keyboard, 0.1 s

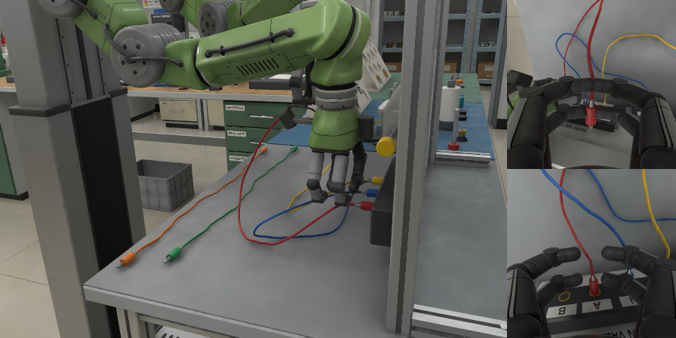R 120 291 671, 5 100 6, 47 -8 88, 22, tips 18 -19 131, 18 19 130, -18 19 130, -18 -19 130. L 94 177 791, -10 97 -23, 37 26 89, 0, tips 18 6 129, 18 -4 128, -18 -11 129, -18 11 128. Base. Camera 395, -2 33 94, 100 5 0

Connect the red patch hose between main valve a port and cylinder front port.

R> a15 r3 w7 e4 x1
